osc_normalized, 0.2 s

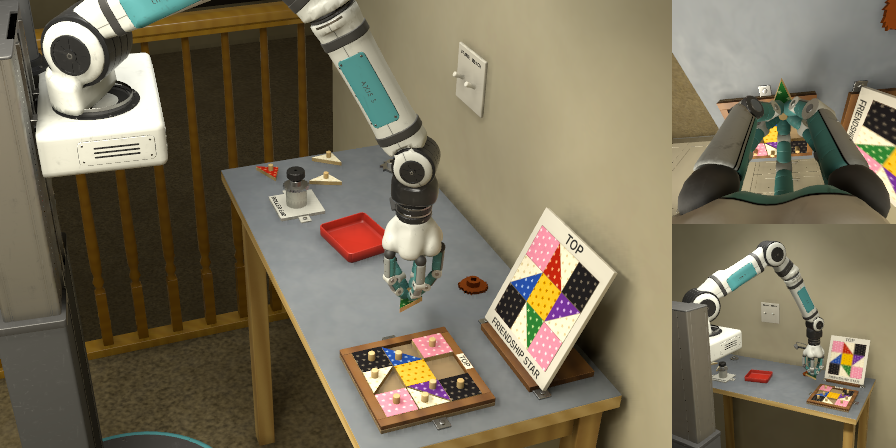R 550 -245 101, 0 1 -100, 58 -81 0, 6, tips 0 -12 146, 10 -3 146, 6 8 146, -7 9 147, -11 -4 146. Base. Camera 112 -1512 1060, 20 83 -53, 97 -24 0

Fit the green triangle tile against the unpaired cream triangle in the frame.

[-0.164, -0.331, -0.012, -0.003, 0.000, -0.207, 1.00, 0.000, 0.000, 0.000, 0.000, 0.000, 0.000, 0.000, 0.000, 0.000, 0.000, 0.000, 0.000, 0.000, 0.000, 0.000, 0.000, 0.000, 0.000]
